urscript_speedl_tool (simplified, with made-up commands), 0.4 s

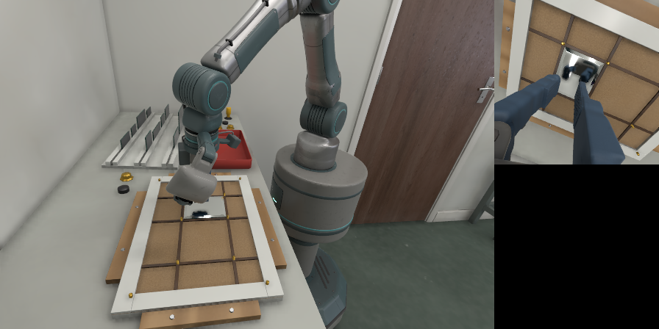R -77 348 478, -3 99 12, 25 13 -96, 29. Base. Camera 405, 4 48 88, 100 -8 0

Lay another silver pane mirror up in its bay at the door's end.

speedl(in_tool([-0.022, -0.276, -0.036, -0.08, -0.09, -0.87]), a=5)
rq_move(173)
set_base([0.000, 0.000, 0.000])
